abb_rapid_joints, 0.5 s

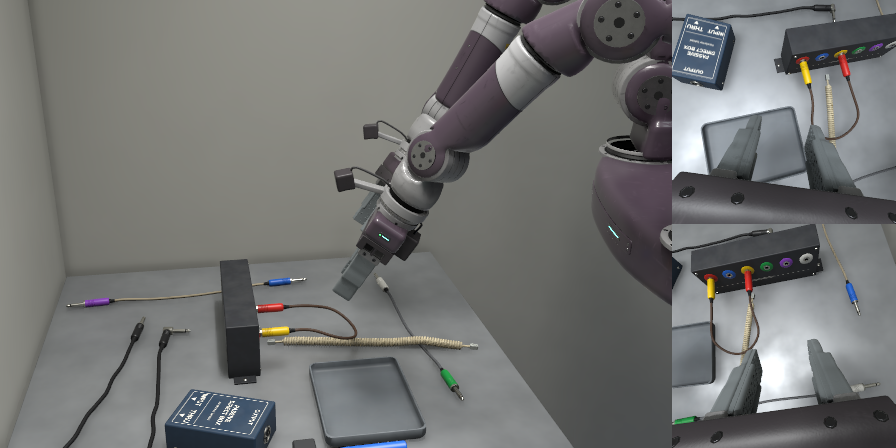R joints 3 2 72 80 120 15 42, 500 -159 178, 55 20 -81, 32 -95 -2, 49. L joints -16 -8 91 57 155 -10 34, 504 79 183, 52 -7 -85, -10 -99 2, 47. Torso joints 843. Base. Camera 403 1055 653, 11 -92 -37, -99 -12 0
T_ROB_R: MoveAbsJ [2.7,1.6,71.9,80.4,120.4,15.2,42.0], vmax, fine, tool0;
T_ROB_R: g_MoveTo 49.0;
T_ROB_L: MoveAbsJ [-15.9,-7.6,90.8,56.5,155.2,-10.1,34.0], vmax, fine, tool0;
T_ROB_L: g_MoveTo 46.9;
Set_torso [842.8];
Set_base [0.0,0.0,0.0];

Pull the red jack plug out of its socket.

T_ROB_R: MoveAbsJ [-2.2,8.8,73.7,69.2,128.5,13.1,38.6], vmax, fine, tool0;
T_ROB_R: g_MoveTo 43.0;
T_ROB_L: MoveAbsJ [-19.7,3.9,96.7,37.0,121.2,-19.5,81.4], vmax, fine, tool0;
T_ROB_L: g_MoveTo 34.9;
Set_torso [839.6];
Set_base [0.0,-0.2,0.0];
